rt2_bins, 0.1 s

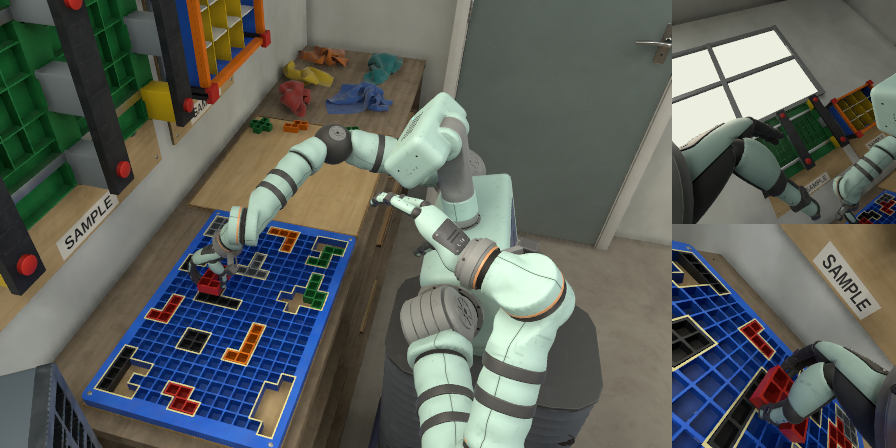R 617 112 82, 0 1 -100, 100 -1 0, 45, tips 13 9 105, 17 66 105, 3 67 105. L 196 265 475, 66 -48 -58, -63 7 -77, 81, tips 13 10 103, 18 -89 104, 3 -90 105. Base. Camera 143 830 954, 19 -74 -65, -96 -26 2

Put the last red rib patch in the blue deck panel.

0 128 128 128 128 128 128 158 128 128 128 128 128 128 128 128 128 128 128 128 128 128 128 0 128 128 128 128 128 128 128 128 128 133 150 128
